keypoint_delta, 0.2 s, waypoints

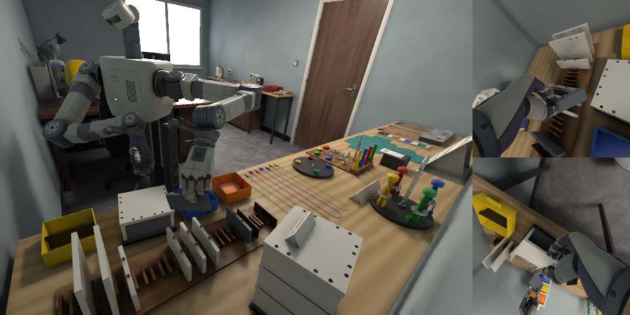R -323 400 676, 47 -1 -88, 0 100 -1, 27, tips 15 25 125, 21 68 126, 4 68 126, -12 68 122, -28 71 109. L -91 364 483, 0 100 0, 15 0 99, 6, tips 15 -37 124, 21 -58 126, 5 -58 126, -10 -40 66, -21 -39 59. Base. Camera 1314, 4 44 90, 100 -8 0

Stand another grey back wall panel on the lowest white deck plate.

R500494501501495500501504500t499500500i501500500m500500500r500500500l500500500 L474493501495500494504500506t501493498i500504499m500502499r500500500l500500500 B500500500
